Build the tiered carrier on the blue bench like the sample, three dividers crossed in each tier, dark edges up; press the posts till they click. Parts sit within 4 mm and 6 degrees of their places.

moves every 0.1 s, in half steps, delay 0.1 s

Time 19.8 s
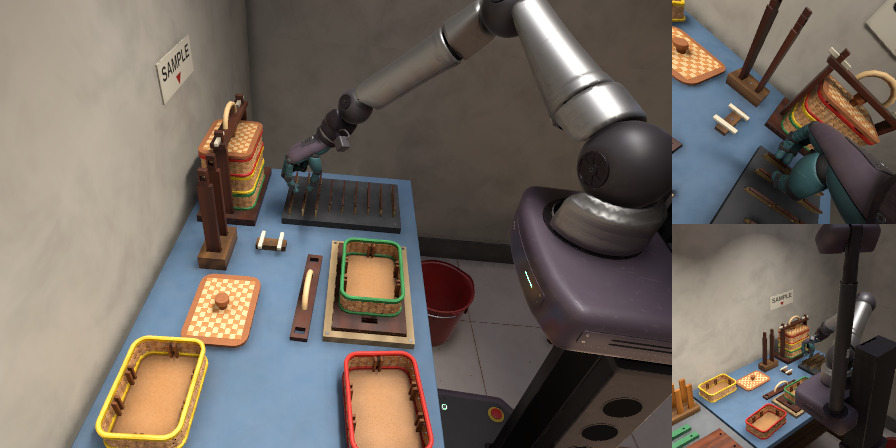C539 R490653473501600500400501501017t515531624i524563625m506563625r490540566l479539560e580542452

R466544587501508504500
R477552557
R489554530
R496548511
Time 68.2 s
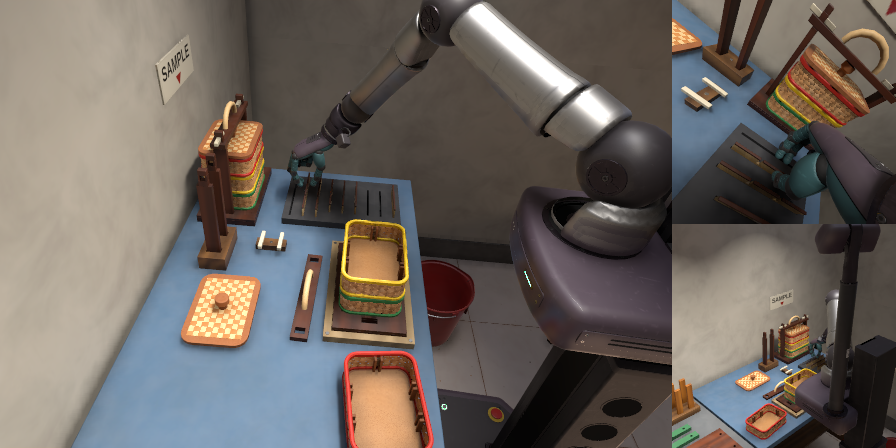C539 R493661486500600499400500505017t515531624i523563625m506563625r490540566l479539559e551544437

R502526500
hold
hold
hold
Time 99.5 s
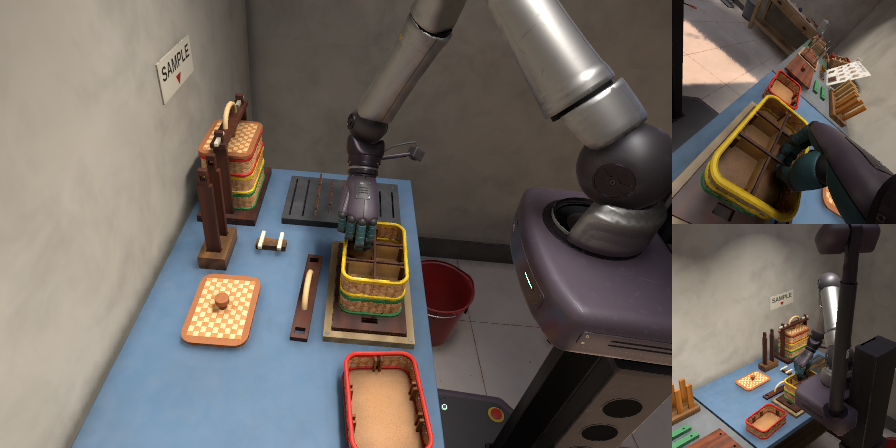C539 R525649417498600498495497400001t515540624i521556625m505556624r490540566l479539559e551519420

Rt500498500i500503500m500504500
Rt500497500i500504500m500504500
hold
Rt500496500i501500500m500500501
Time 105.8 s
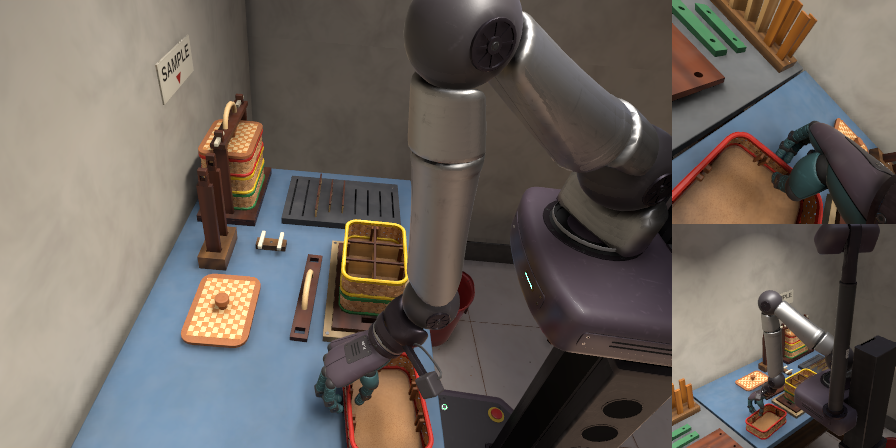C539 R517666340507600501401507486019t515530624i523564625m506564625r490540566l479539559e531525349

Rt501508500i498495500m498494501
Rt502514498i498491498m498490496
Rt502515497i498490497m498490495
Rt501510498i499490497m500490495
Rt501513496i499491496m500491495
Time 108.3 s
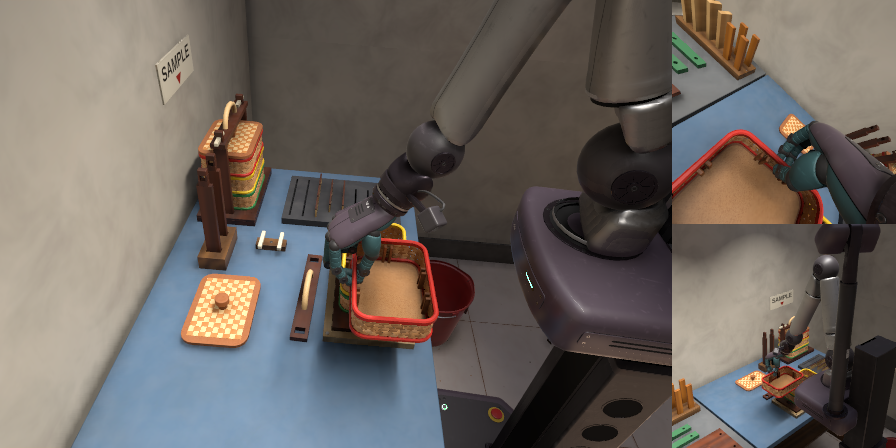C539 R517624371509600498401509490000t518541624i522554623m506552621r490540566l479539559e572489385

R498480608498504498500
R498484616498504498500
R499488622498504498500
R497498626498504498500
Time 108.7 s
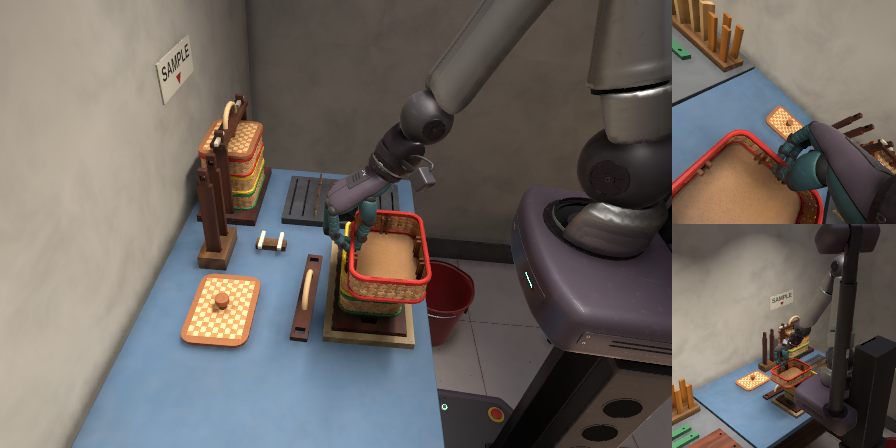C539 R516621387511599497401510491000t518541624i522554623m506552621r490540566l479539559e582491402

R499512622498504498500
R501534599500504498500
R501552567500504498500
R502554536
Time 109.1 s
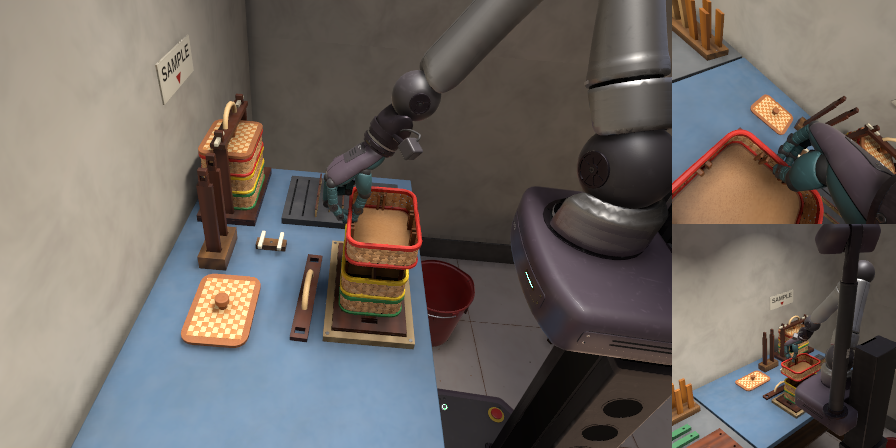C539 R516623406511599495401511493000t518541624i522554623m506552621r490540566l479539559e590499420

R500544514
R503526506
hold
hold
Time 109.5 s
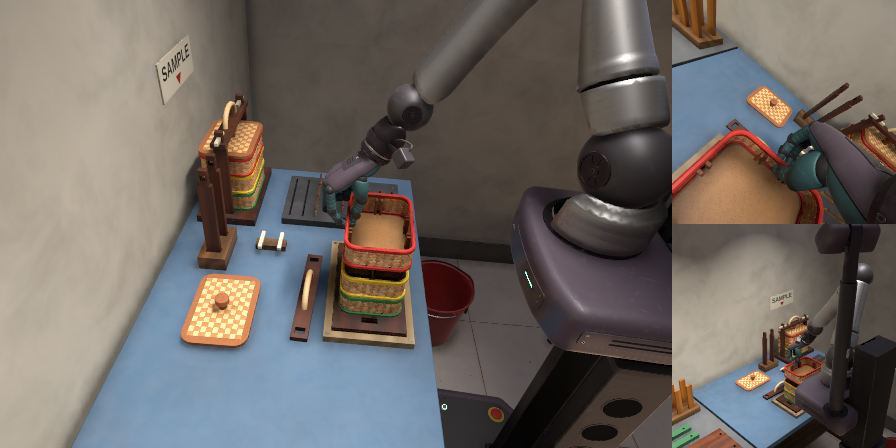C539 R516630411512599495401512494000t518541624i522554623m506552621r490540566l479539559e586503425

hold
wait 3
R501498496
hold
hold
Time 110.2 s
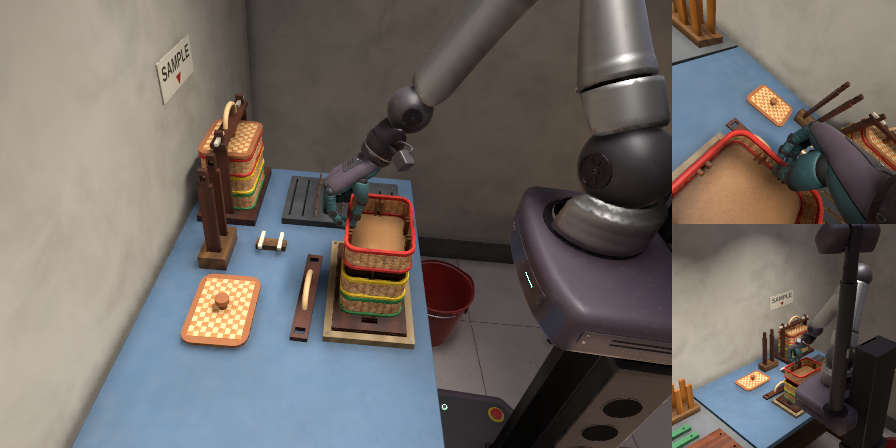C539 R516631411512599495401512494000t518541624i522554623m506552621r490540566l479539559e585503425

hold
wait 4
R500502500502498500500
R500506502504496501500
R500510502
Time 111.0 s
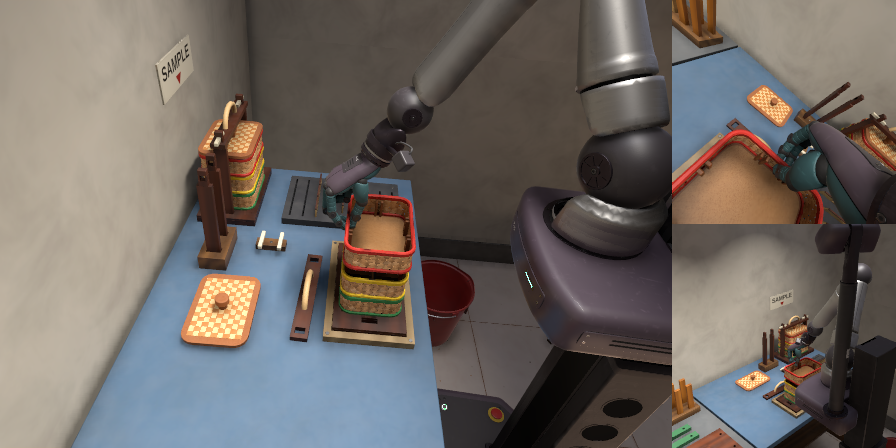C539 R516631411512599496401512494000t518541624i522554623m506552621r490540566l479539559e584503424

R502512502
R502512500
R502512500
R502512500
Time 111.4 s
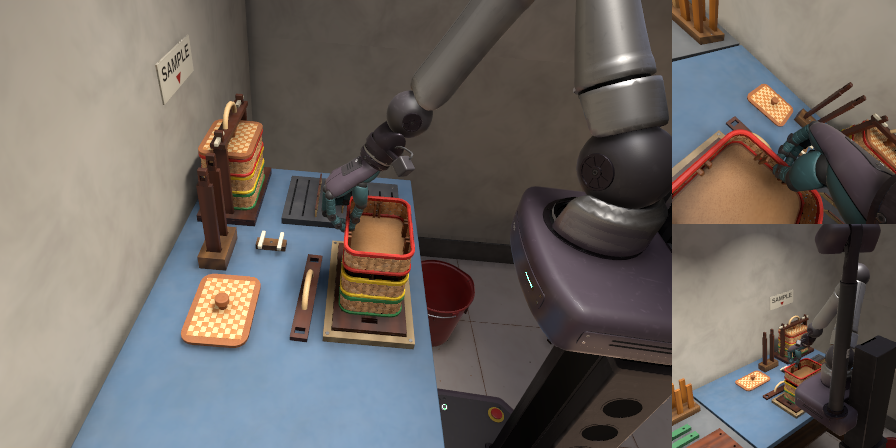C539 R516633411511599497401511493000t518541624i522554623m506552621r490540566l479539559e581503424

R502514500
R502514500
R502512500
R502508500
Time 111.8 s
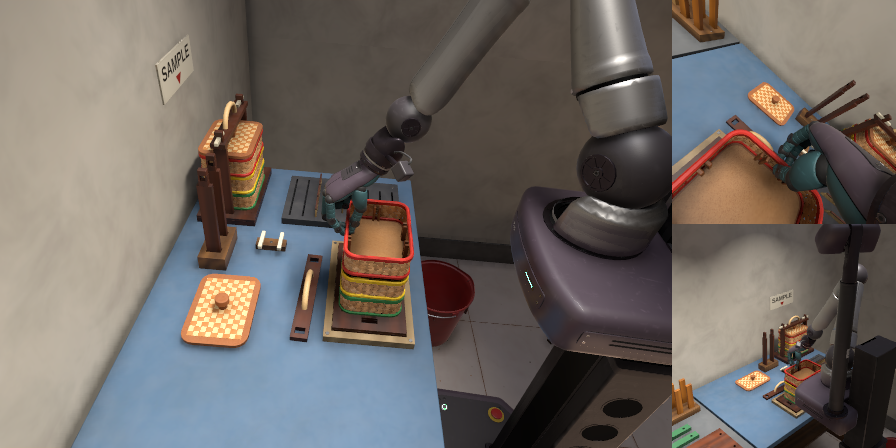C539 R516635411511599497401511493000t518541624i522554623m506552621r490540566l479539559e580504424

hold
hold
hold
R502498498
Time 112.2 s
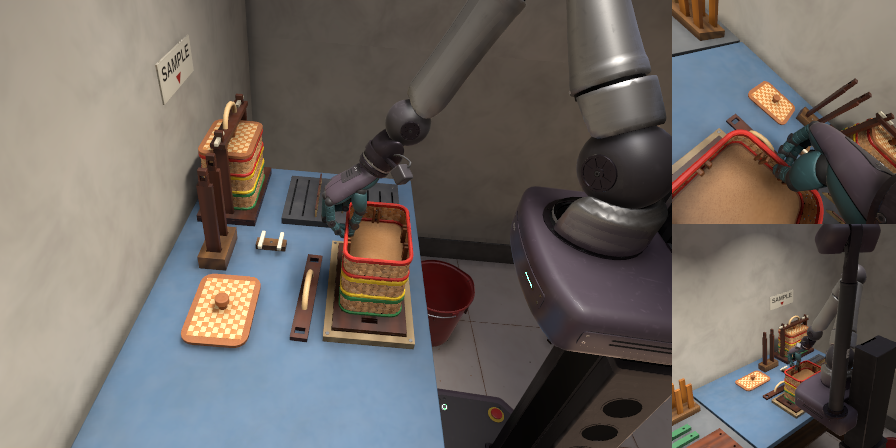C539 R516636411511599497401511493000t518541624i522554623m506552621r490540566l479539559e578505424

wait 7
Rt500510497i499496499m499497499
Rt500499500i500499500m500499500
Rt500498500i500502500m500502500
Rt500496500i500504500m501504500
Ri500504500m500505500
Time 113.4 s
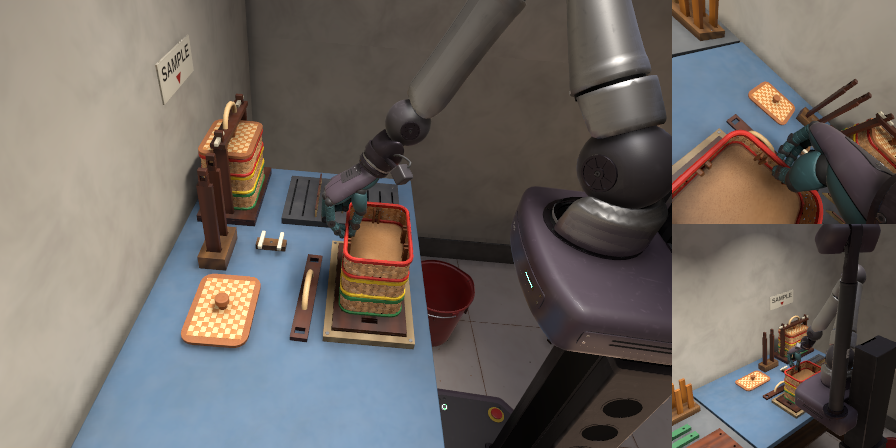C539 R516636411511599497401511493002t518538625i522556623m506554621r490540566l479539559e578504424

Ri500502500m500502500
Rt499495500i501501501m500502502
Rt498495500i501502502m500503503
Ri501503502m500504503
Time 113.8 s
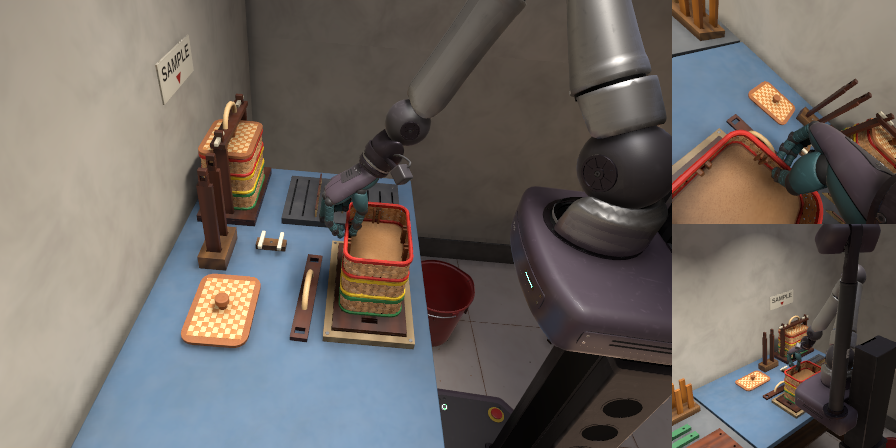C539 R516636411511599497401511493010t517533625i523559624m506558623r490540566l479539559e578504424

Rm500504502
Ri500502500
hold
hold
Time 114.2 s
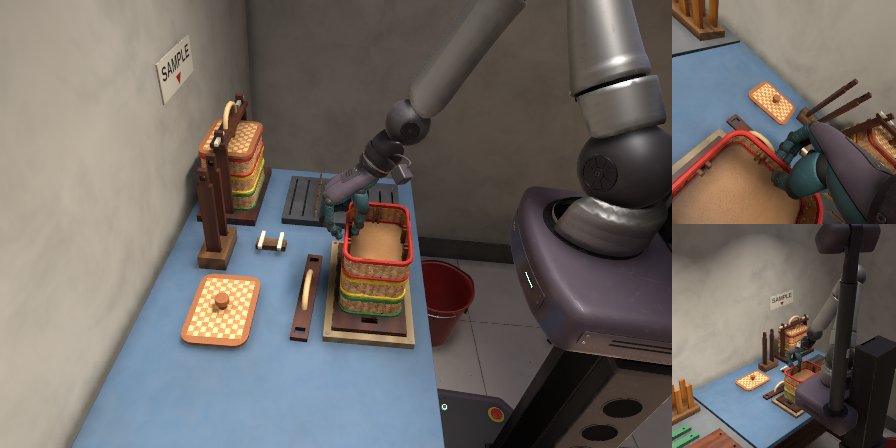C539 R516636411511599497401511493017t516531625i523563625m506562625r490540566l479539559e578504424

hold
R502476500
R502452500
R503430504
R502424512500502502500
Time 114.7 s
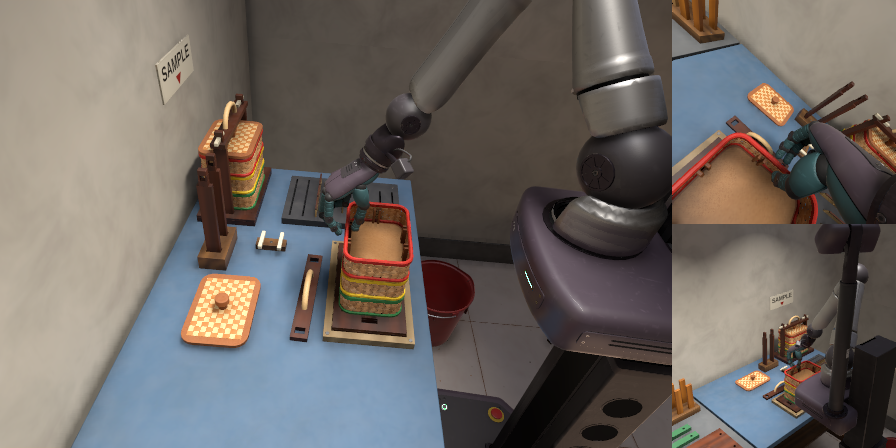C539 R515632411511599497401511493017t516531625i523563625m506562625r490540566l479539559e581503424

R497436539
R489460567501504504500
R482490598501504504500
R478518618501506504500e538568579
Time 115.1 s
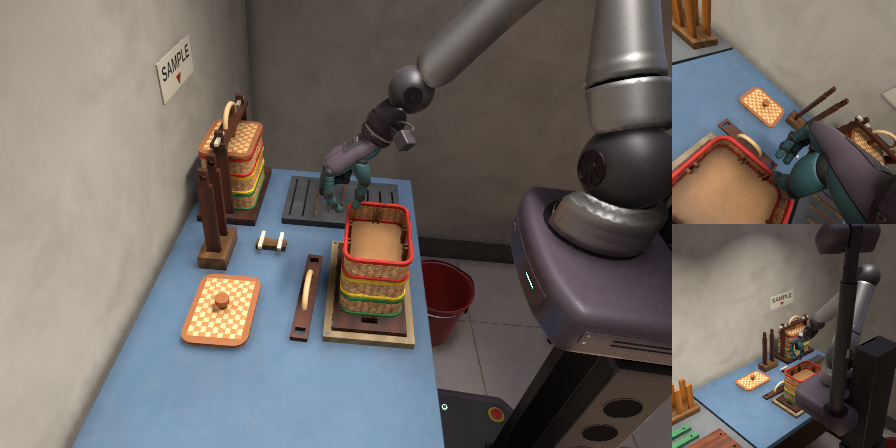C539 R515623417510599498401510494017t516531625i523563625m506562625r490540566l479539559e593502426

R475538628501506504500
R476550630501506506500
R478556630501506506500
R478558630503506506500
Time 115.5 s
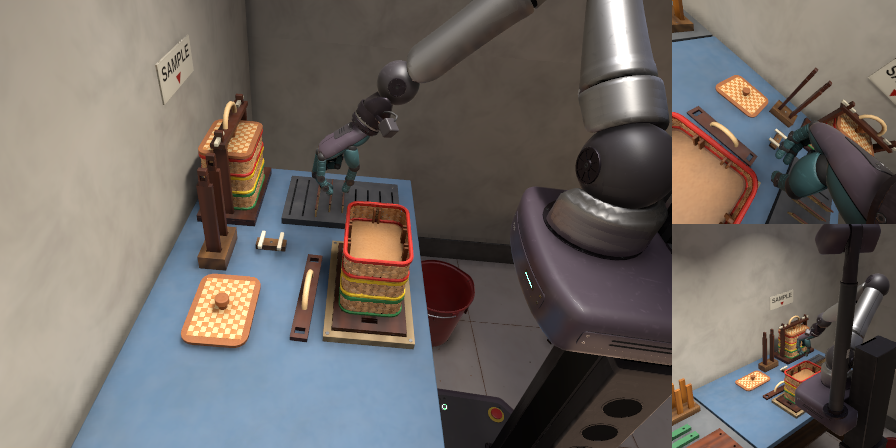C539 R510629437508600497400508497017t516531625i523563625m506562625r490540566l479539559e599514438

R478558630503506506500
R478560630503506506500
R477560628503506506500
R477562626503506506500
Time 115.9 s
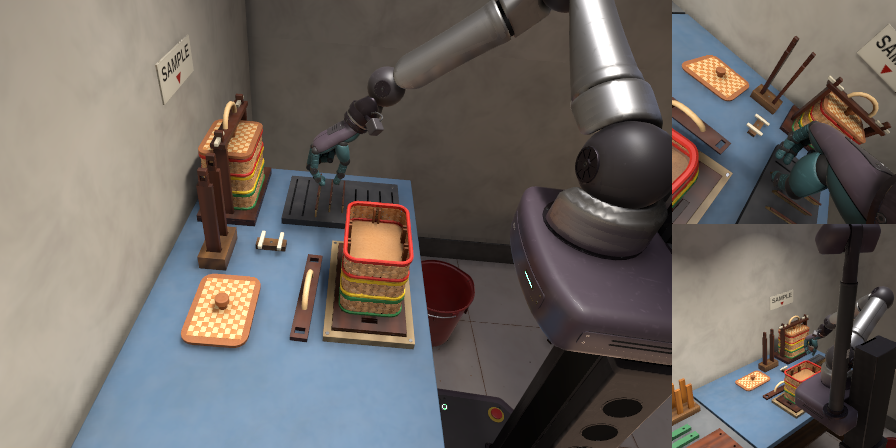C539 R506638458505600498400505500017t516531625i523563625m506562625r490540566l479539559e601530449

R478568621503506506500
R479576615503506506500
R482584598503506506500e491620528
R487590579503506506500
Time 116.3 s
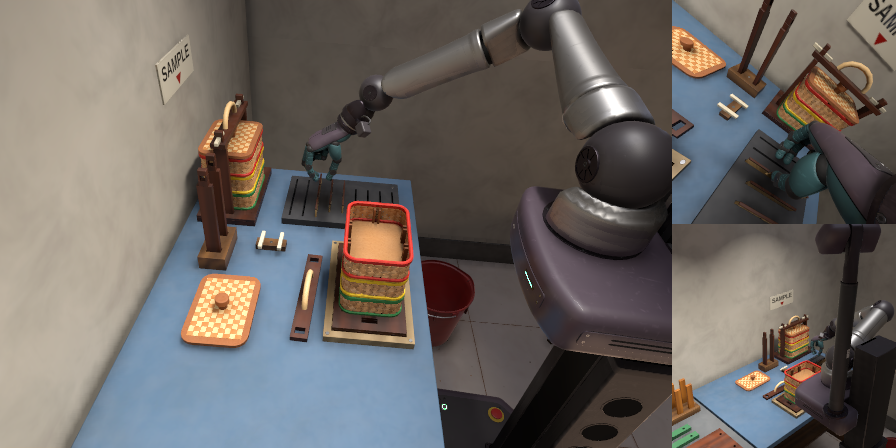C539 R502651479502600499400502504017t516531625i523563625m506562625r490540566l479539559e600553458

R492586550
R496576525
R499558508502502502500
R502542502
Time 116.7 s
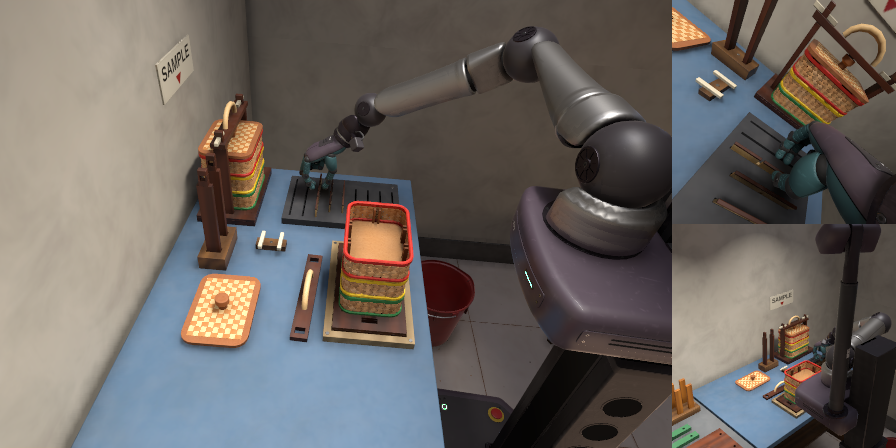C539 R501662486500600499400500506017t516531625i523563625m506562625r490540566l479539559e599564459

R502524500
hold
hold
R502500498
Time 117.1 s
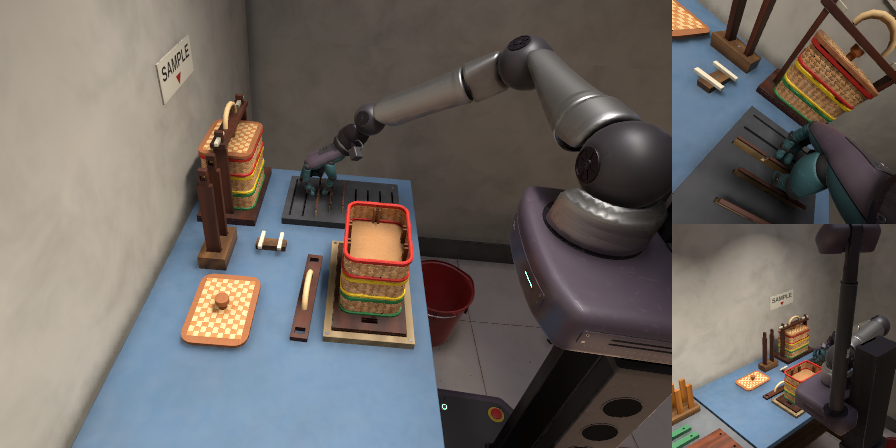C539 R501667486500600500400500506017t516531625i523563625m506562625r490540566l479539559e598568459

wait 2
Rt499505500i498498500m499496499
hold
Rt500506499i499498500m499496499
Rt501507499i500498500m499496499
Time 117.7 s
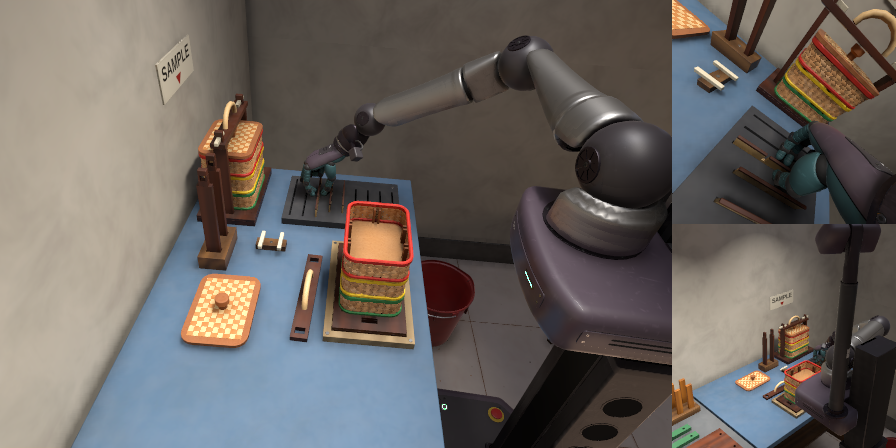C539 R501667486500600500400500506010t515535625i522561625m505559624r490540566l479539559e598568459

Rt501507499i500498500m499496499
Ri500498500m500496499
Rt501508498i500497500m500496499
Rt501510497
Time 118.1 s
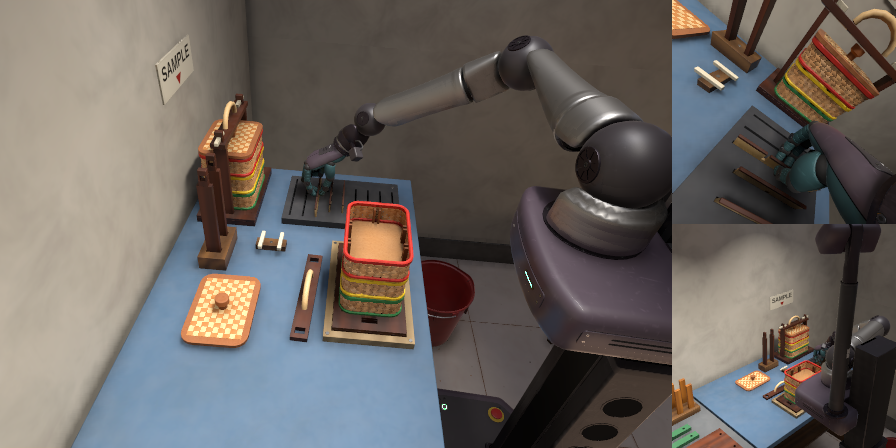C539 R501667486500600500400500506003t516540624i522559625m504556624r490540566l479539559e598568459

Ri500496499m500496498
Rt500510497i499496499m500495498
Ri499495498
Rt500510496i499495498
Ri499495498m501495497
hold
R500494498
R502476498
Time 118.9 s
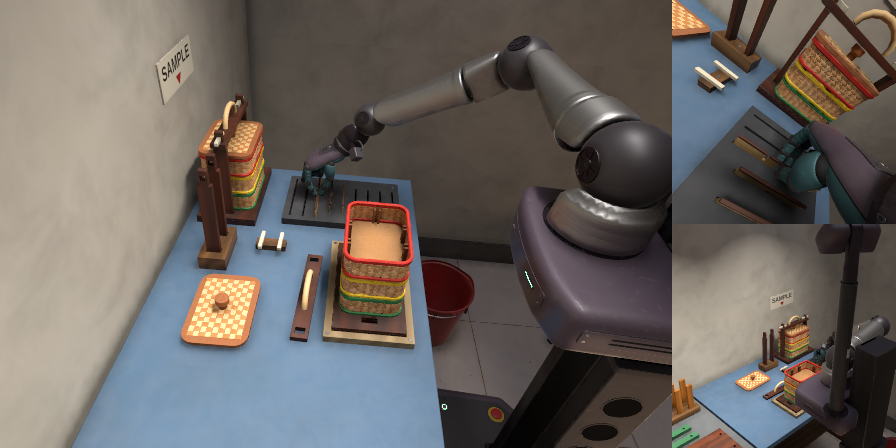C539 R501667486500600500400500506000t515540624i520555624m504555624r490540566l479539559e598568459

R502452498
R501424492
R499404482
R494392454498500500500t500504499i501496499m500496499e512410488
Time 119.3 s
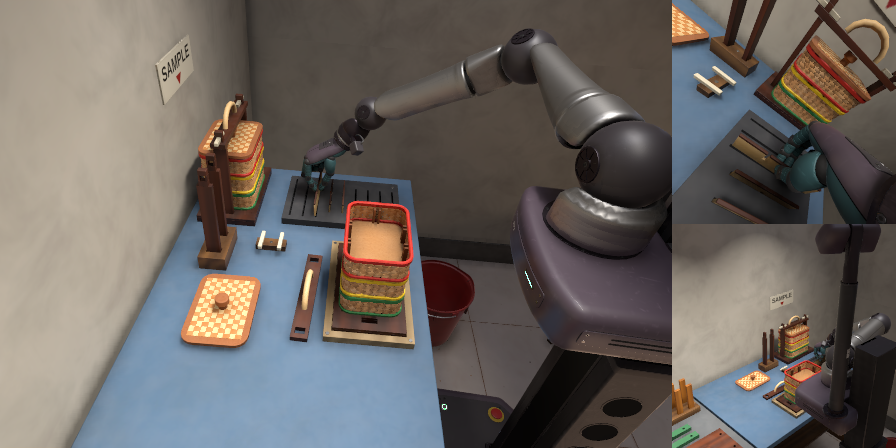C539 R501661486500600500400500506000t515541624i520556624m504555623r490540566l479539559e599564459

R489392425t500506498
R488402396498498500500t500508497
R491414378t500511496i500495498m500496498
R506422369498498500500t500512495m500495497
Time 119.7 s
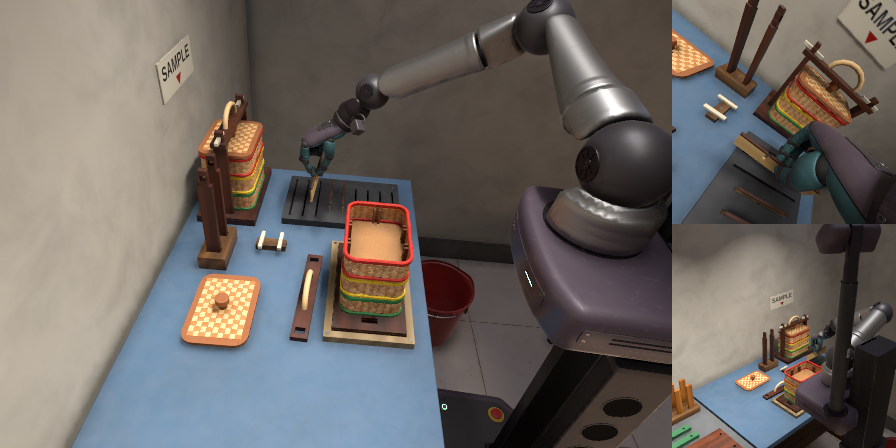C539 R499645477500600500400500506000t515540624i521555625m504554624r490540566l479539559e600548456

R522426366
R538426370496498501500
R551426373
R562426378
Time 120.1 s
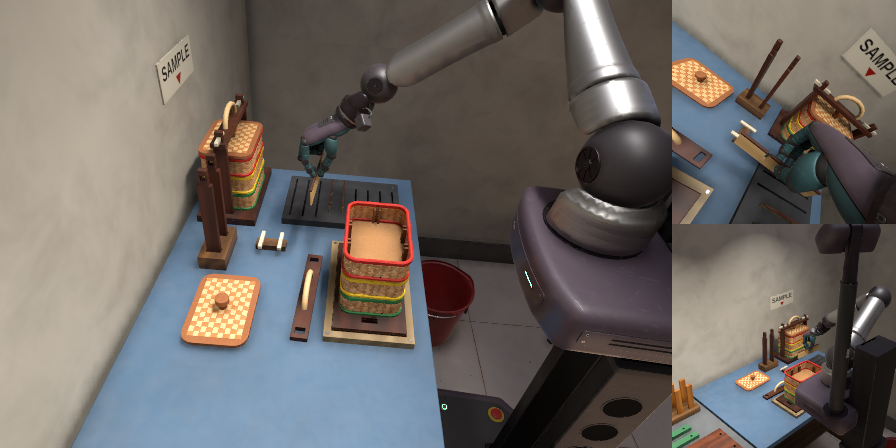C539 R502632454499600499400499505000t515540624i522555625m504554623r490540566l479539559e599523446

R569426381
R577430383
R580432385496498501500
R584436384
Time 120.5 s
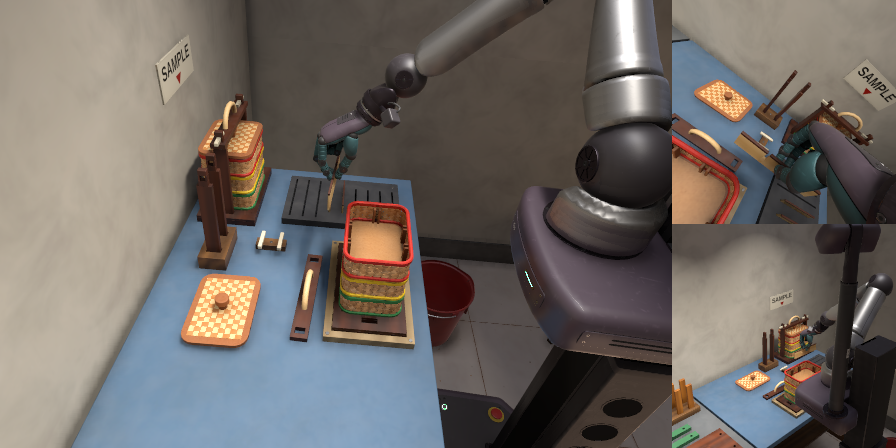C539 R511621438499600498400499505000t515540624i522555625m504554623r490540566l479539559e604510435

R584446386
R581466391498498498500
R574492400498498498500
R556526423
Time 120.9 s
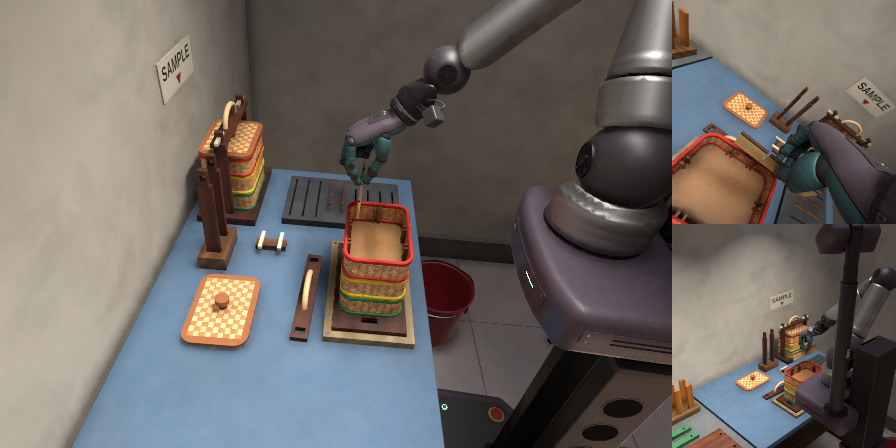C539 R523612420498600497400498504000t515540624i522555625m504554623r490540566l479539559e614499421

R538552449
R520558472
R508548488
R503530495
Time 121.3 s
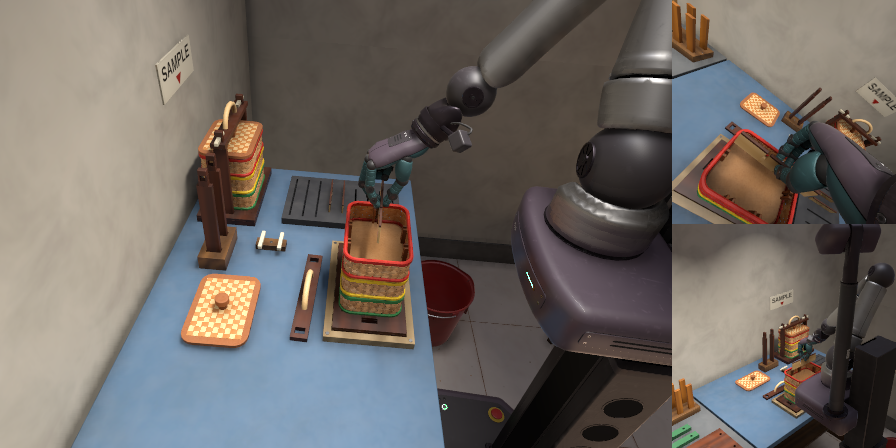C539 R531619409499600496400499503000t515540624i522555625m504554623r490540566l479539559e608495417

hold
hold
hold
hold
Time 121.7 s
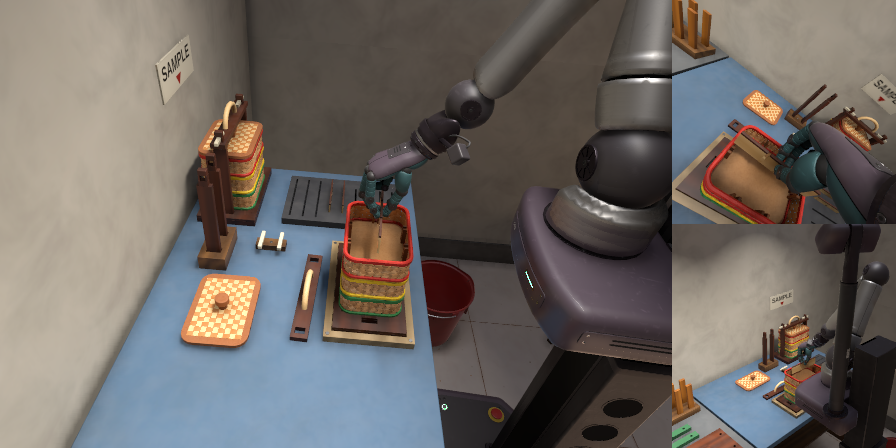C539 R531622409499600496400499503000t515540624i522555625m504554623r490540566l479539559e605496418

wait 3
R502504500503494504500
R502508500505490505500
R502512500505490505500
R502516500
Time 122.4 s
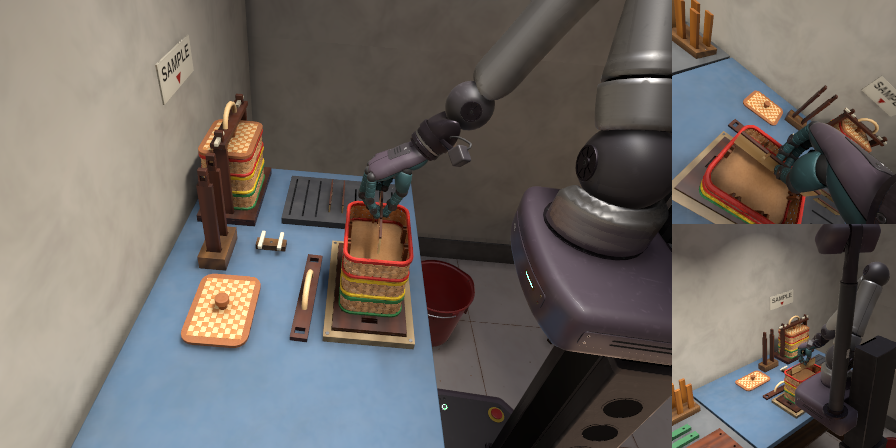C539 R531622409498600497400498501000t515540624i522555625m504554623r490540566l479539559e605496419

R502528500
R500542500
R500554500
R500558500
